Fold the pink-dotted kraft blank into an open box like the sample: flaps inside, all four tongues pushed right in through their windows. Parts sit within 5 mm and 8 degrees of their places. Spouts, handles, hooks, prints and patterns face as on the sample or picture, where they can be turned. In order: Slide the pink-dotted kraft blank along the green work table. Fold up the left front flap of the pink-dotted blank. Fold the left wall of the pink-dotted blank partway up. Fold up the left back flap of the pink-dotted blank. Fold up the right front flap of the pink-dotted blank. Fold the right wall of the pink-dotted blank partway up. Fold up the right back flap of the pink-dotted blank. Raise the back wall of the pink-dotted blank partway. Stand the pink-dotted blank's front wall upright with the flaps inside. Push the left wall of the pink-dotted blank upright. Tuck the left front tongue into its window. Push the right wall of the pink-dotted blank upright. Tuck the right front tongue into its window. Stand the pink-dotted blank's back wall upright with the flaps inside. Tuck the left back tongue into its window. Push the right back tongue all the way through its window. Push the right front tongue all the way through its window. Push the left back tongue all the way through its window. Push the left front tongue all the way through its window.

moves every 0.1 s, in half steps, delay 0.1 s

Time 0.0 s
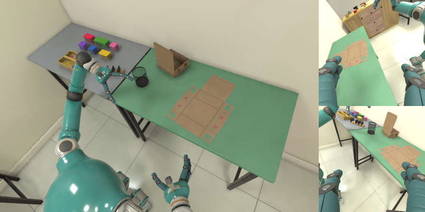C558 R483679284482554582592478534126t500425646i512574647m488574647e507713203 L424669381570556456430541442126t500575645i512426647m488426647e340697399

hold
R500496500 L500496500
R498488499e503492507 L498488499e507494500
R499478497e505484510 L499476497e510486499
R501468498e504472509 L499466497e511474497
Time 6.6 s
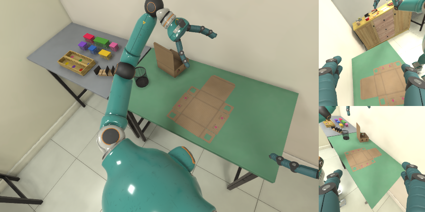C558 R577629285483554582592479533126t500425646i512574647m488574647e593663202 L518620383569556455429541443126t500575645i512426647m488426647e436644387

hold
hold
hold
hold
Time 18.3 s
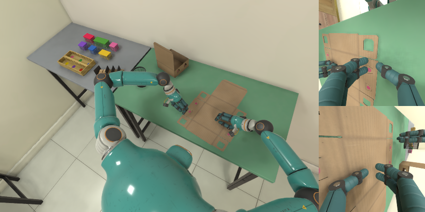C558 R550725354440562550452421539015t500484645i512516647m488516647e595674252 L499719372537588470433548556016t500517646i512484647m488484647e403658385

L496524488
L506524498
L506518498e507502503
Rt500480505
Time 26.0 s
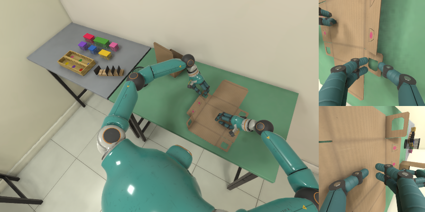C558 R551725354440562550452422539015t500484645i512516647m488516647e595674252 L533717401536589473429545553021t500523647i512484647m488484647e444664386

L561458454503502505500t500493498
L582476436502502506500t500492497
L586520431t500492497
L571554444498500501500t500498500
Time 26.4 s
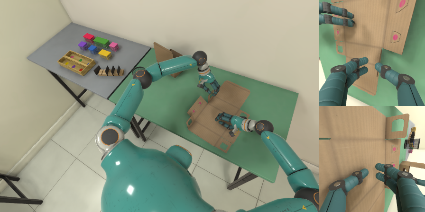C558 R550725353440562550452422539015t500484645i512516647m488516647e595674251 L547708391533591476427541555011t500512643i512484647m488484647e455657383

L522522489495498493500t500506503
L474472529492498489500t500510505
L445456540492498489500t500511505
Rt500480505 L437466525493500493500t500505502
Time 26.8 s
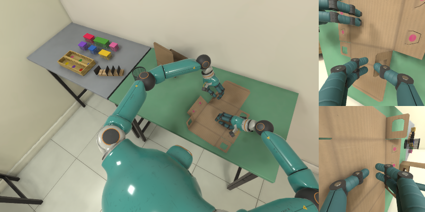C558 R550725354440562550452422539014t500485645i512516647m488516647e595674252 L548709390537589473429546553013t500514644i512484647m488484647e458660382

L429488514
L425502509
Rt500480504 L452506505
L484502502
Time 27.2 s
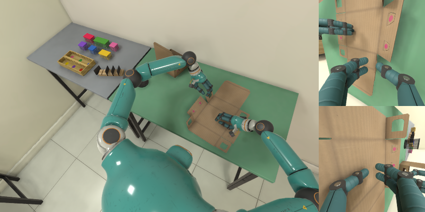C558 R550725354440562550452422539014t500485645i512516647m488516647e595674252 L533706393539587471430549552016t500517646i512484647m488484647e441659387

hold
Rt500481504
L497504500501502502500t500504500i500496500m500496500
L479506488502506503500t500512500i500488500m500488500
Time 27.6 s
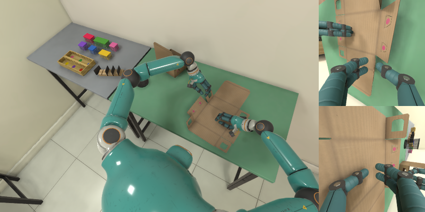C558 R550725354440562550452422539015t500484645i512516647m488516647e595674252 L532706392539587471430549552016t500517646i512484647m488484647e439658387

L460510475505508507500t500518500i500482500m500482500
L453528465510506515500
L460546457519502523500
L477550457523500528500
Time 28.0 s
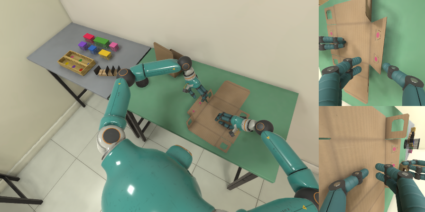C558 R550725354440562550452422539015t500484645i512516647m488516647e595674252 L524710386530592475429539558049t500534646i512468647m488468647e433657388

L492544461523500528500
L508544470521500529500
R500512497 L516544478522500531500
R511482492494500495500 L521542485523500528500e583494478
